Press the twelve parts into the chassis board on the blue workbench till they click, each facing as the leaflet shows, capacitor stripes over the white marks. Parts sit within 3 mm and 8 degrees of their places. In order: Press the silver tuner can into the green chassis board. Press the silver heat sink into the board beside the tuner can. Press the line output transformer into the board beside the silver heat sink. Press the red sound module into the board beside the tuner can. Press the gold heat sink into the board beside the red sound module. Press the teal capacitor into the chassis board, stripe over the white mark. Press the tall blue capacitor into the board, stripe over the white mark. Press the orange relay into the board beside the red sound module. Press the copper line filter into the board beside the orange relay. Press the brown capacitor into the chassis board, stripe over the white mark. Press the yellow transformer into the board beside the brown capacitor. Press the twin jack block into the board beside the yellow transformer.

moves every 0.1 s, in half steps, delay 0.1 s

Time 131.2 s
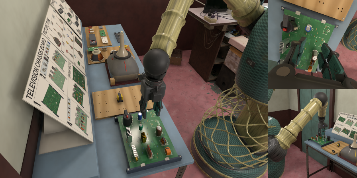C541 R514633381498600499597502524044e569516470

R425504594e475514566
R425508594e475518563
R426514592501500498500e475524560
R430520588e477526551
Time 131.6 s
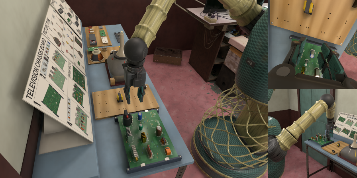C541 R498634401499600499597501524044e563519485

R439530577e478528544
R453534558e481528531
R468536541
R482530521
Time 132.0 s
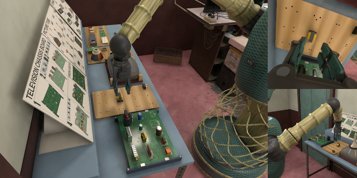C541 R485640418500600499597500524044e558525495

R492518506
R500510500
R503506500
hold
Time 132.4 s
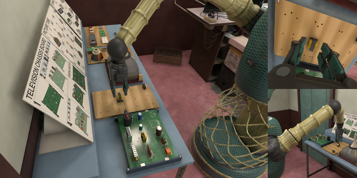C541 R482645421500600500597501524044e556528496

hold
hold
R500506500
R500514500
R500526500
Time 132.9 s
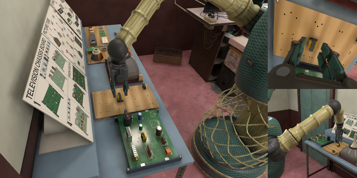C541 R482645421499600500597501524044e556528496

R500536500499500502500
R501534498e492518501
R501522498
R500510500
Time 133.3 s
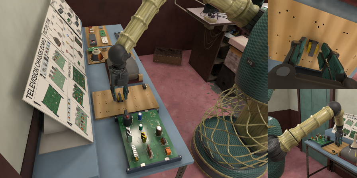C541 R482652421499600499597501524044e554532495

R500504500500500500460
R500500500500500500460
R500500500500500500460
R500500500500500500472
